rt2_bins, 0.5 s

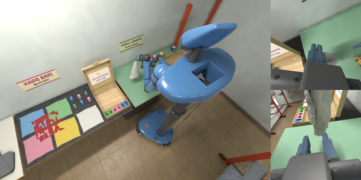R 550 -45 1061, -8 96 -28, 100 8 -1, 31. L 568 91 1260, 71 0 -70, -41 -82 -41, 2. Base. Camera -315 749 2323, 43 -33 -84, -54 -84 5

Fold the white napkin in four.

0 123 166 125 148 127 169 183 128 128 128 128 128 128 255 128 128 128
